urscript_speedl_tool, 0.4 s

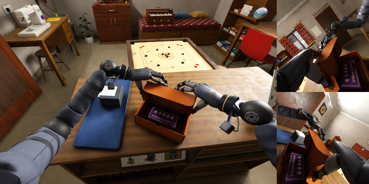R 199 395 361, -37 82 44, -53 -57 63, 96, tips 16 -13 123, 20 106 124, 4 107 125, -13 107 122, -28 104 102. L 71 396 424, 58 82 -3, -82 58 5, 96, tips 16 14 122, 21 -107 124, 4 -106 125, -13 -107 122, -28 -104 102. Base. Head 14 44. Camera 572, 0 70 72, 100 0 0

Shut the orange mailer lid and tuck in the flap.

speedl(in_tool([0.072, -0.057, 0.046, 0.00, 0.38, -0.56]), a=5) # right
rq_move(0) # right
set_thumb([-0.002, 0.002, -0.001]) # right
set_index([0.000, 0.000, 0.000]) # right
set_middle([0.000, 0.000, 0.000]) # right
set_ring([0.000, 0.000, 0.000]) # right
set_little([0.000, 0.000, 0.000]) # right
speedl(in_tool([0.072, 0.058, 0.045, -0.01, 0.39, 0.57]), a=5) # left
rq_move(19) # left
set_thumb([0.000, -0.003, 0.002]) # left
set_index([-0.001, 0.003, 0.001]) # left
set_middle([0.000, 0.000, 0.000]) # left
set_ring([0.000, 0.000, 0.000]) # left
set_little([0.000, 0.000, 0.000]) # left
set_base([0.000, 0.000, 0.000])
set_head([0.00, 0.00])
